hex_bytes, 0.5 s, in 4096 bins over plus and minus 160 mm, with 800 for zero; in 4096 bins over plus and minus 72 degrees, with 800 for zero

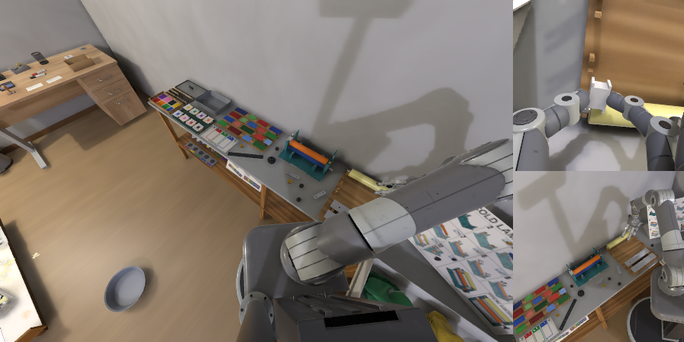R 722 803 348, -4 100 3, -84 -5 55, 18, tips 0 -22 175, 30 107 171, 0 19 178, -30 105 172. Base. Camera 897, 0 84 54, 100 0 0

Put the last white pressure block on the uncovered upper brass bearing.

76ED976EC7FF7FC7BFFB38008008008007E78128008008008008337DD800800800
